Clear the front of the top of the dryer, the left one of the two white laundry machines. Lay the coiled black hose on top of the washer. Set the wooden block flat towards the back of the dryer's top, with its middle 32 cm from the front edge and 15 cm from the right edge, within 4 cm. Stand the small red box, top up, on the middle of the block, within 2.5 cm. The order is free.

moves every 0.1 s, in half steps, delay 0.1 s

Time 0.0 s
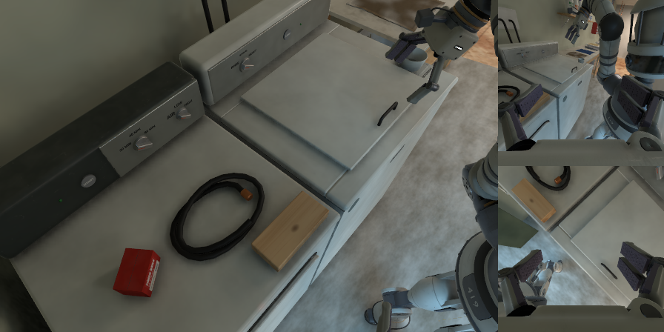C556 R575620386456590501497498600120e600597324 L557619268531516593595486471120e593630180

hold
R498502501
R493508506503494495500
R485520512508486490500e493500506
R472536520512478482500e492502510
R461548525517468477500e489502513
R450560530520456472500e482504517
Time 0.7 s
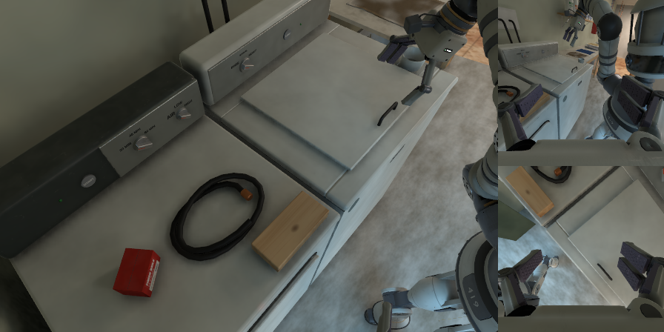C556 R571625389465594501485493599120e598597326 L557619268531516594595486471120e593631180

R438570531525444469500e480504520
R425580528527432468500e476508521
R410586519529422470500e475510521
R397586508531412475500e478508520
R384586493530404480500e478510518
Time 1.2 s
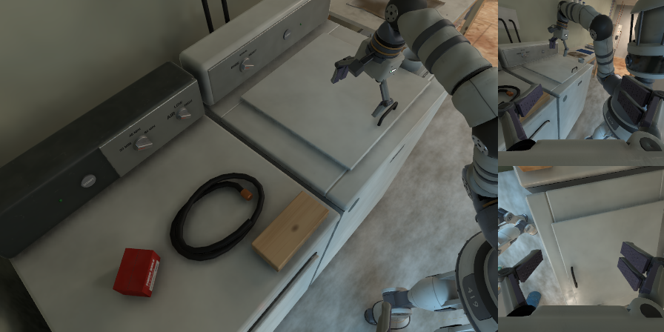C556 R552645395489599510431485571120e592599332 L557618268531516594595486471120e593630180

R373582473527398487500e478512518
R364576453525396493500e481510515
R364568432523398502500e483508515
R369552417519404509500e489506513
R377542402516410514500e489508513
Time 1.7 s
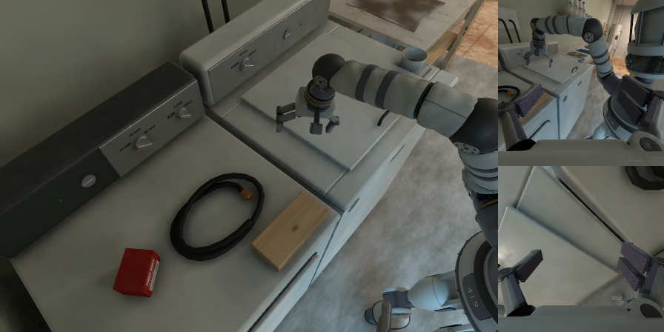C556 R520664385483596521402486488120e586602337 L557618268531516594595486471120e593630180

R391526398513420517500e493504512
R410514402509430518500e494502510
R430502413507444519500e498500509
R449502433504460515500e498502509
R467500453501474512500
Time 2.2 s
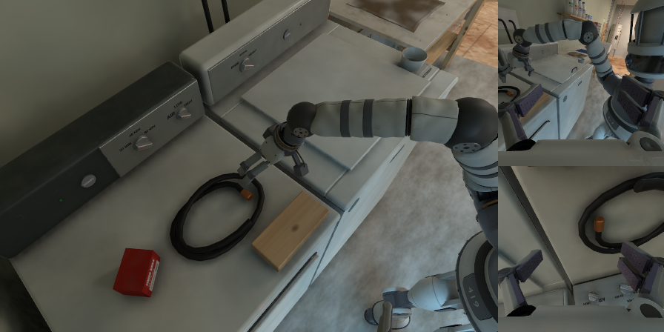C556 R496670361461591514429479433120e584604339 L557619268531516594595486471120e593631180

R484496477500486506500
hold
R498500501
hold
hold
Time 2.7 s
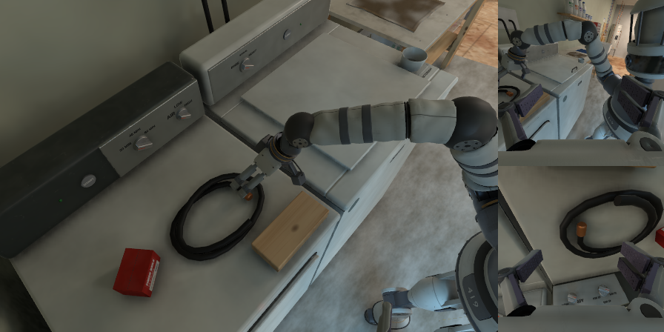C556 R493669357456589510436477426120e583604340 L557619268531516594595486471120e593630180

R495518503496500486470
R489534507492500471500
R486546508490500463500
R486546508490500463500
R489548507491500467500
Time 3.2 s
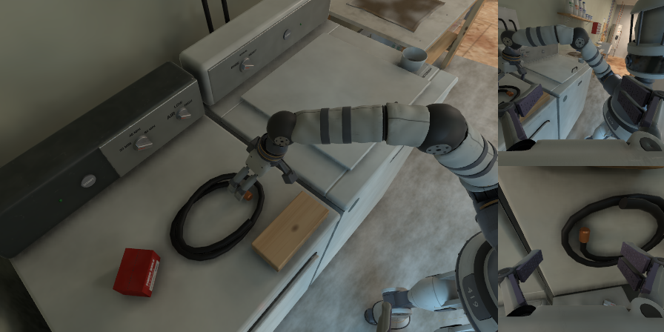C556 R491676358475597506433487427118e570618345 L557619268531516594595486471120e593630179

R493550506493500473500
R497548503495500483500
R501542502497500488500
R500524500
hold
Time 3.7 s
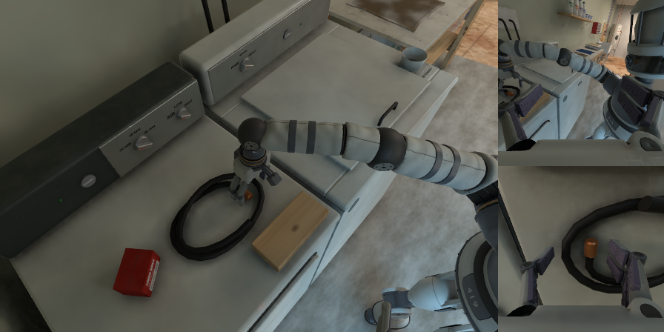C556 R490688359494600501431496428090e560637350 L557618268531516594595486471120e593630180

hold
hold
hold
R500504500
R500508500
R500508500
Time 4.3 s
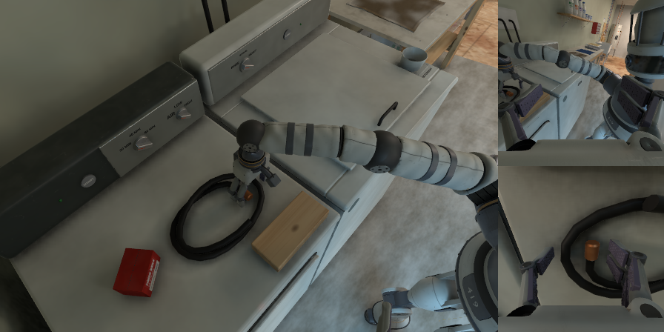C556 R490689359494600501431496428090e561636350 L557619268531516594595486471120e593630180

R500508500
R500508500
R499508498
R499508498
R500510500
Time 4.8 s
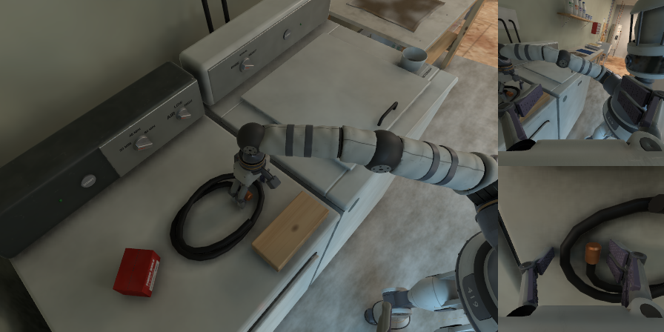C556 R490690359493600501431496428091e561636349 L557618268531516594595486471120e593630180

R500500500
hold
hold
hold
hold
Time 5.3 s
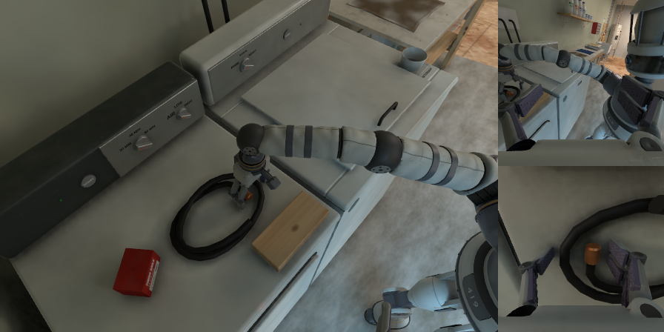C556 R490690359494600501431497428090e561636349 L557619268531516594595486471120e593630180

hold
R498496501500500500460
R498494501500500500460
R500494500500500500460
hold
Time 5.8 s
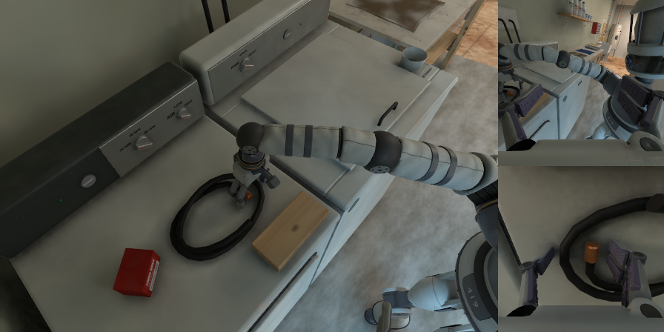C556 R490689359494600501431496428090e560637350 L557619268531516594595486471120e593630180

hold
R500502500500500500460
R498502499498500501460
R499504498498500501490
R499504498500500500490
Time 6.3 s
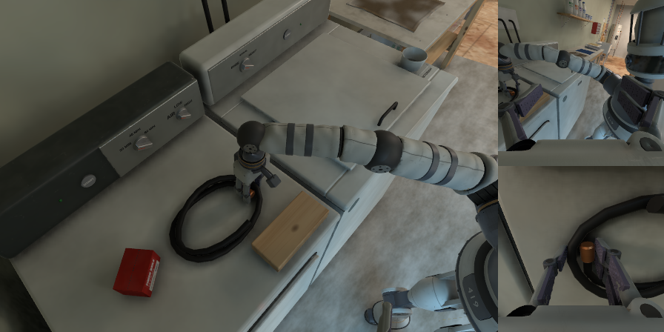C556 R490689359493600501431496428046e561636350 L557619268531516594595486471120e593630180

R499504498500500500490
hold
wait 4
R498490499497500503500
R498474499496500507500
R498454499495500512500
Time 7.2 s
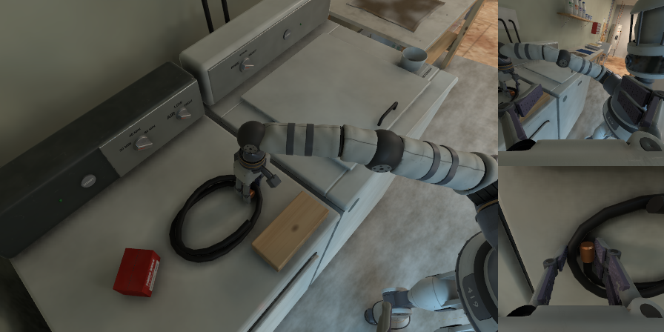C556 R490688359492600500431495428045e562634350 L557619268531516594595486471120e593631180

R500442500495502514500
R501428502492502519500
R502420506491502521500
R504414509490502523500
R507414513490502523500
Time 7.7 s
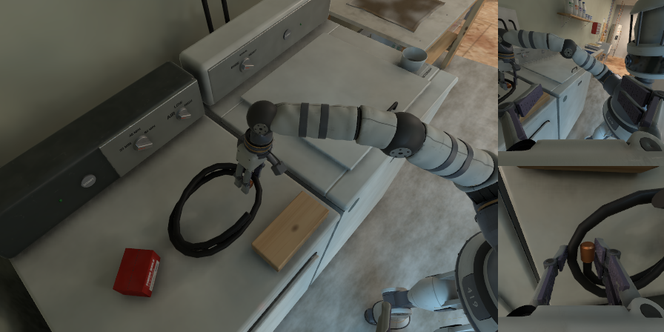C556 R490671360479598496431482429045e570619351 L557618268532516593595486471120e593630180

R510414514492502523500
R510414514492502523500
R510416514492504523500
R510420514492504523500
R507430513492502519500
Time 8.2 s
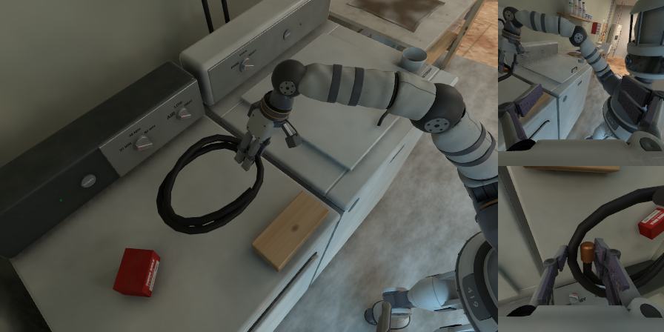C556 R493650363461591490435465433045e582606355 L557618268532516593595486471120e593630180

R507442511494500516500
R503466505
R501486502
hold
hold
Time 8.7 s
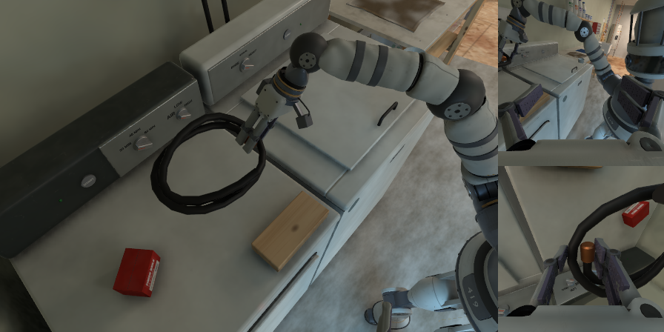C556 R494640365453588488438458434045e585604356 L557619268531516594595486471120e593630180

hold
R517502516499504502500
R533508533499506502500
R547514546498506501500e539472498
R550514549498506501500e521478461
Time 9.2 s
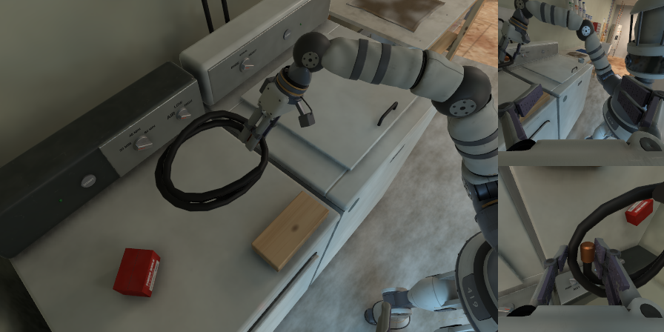C556 R498642369453587489436458436045e591600357 L557618268531516593595486471120e593630180

R554514556500508500500e510484442
R565514566502510499500e506490443
R574516576502512499500e506492459
R577520579502512499500e506496476
R577520579501512498500e506496490
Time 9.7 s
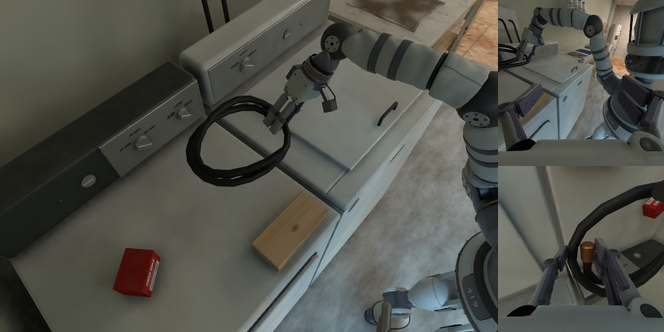C556 R514646386452588493431458441045e593597345 L557618268532516593595486471120e593630180

R578524577499512498500e497502497
R579522579499512498500e490506501
R578524577499512498500e481512505
R576522577501512498500e476514512
R576522577501512498500e473518522
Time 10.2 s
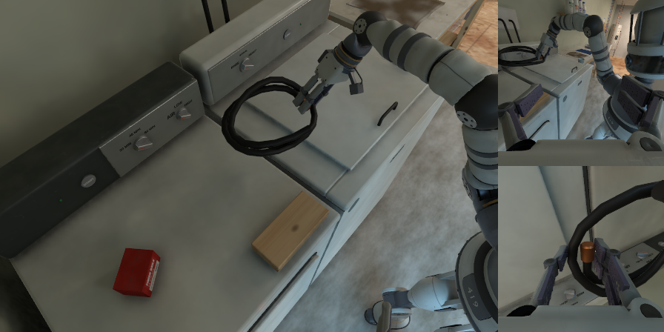C556 R534652406453588499425460448045e590599346 L557619268531516594595486471120e593630180

R577524579499512498500e469524531
R577526579499512498500e469528539
R576528577499512498500e469532547
R574532576501512498500e477530554
R568544571502510491500
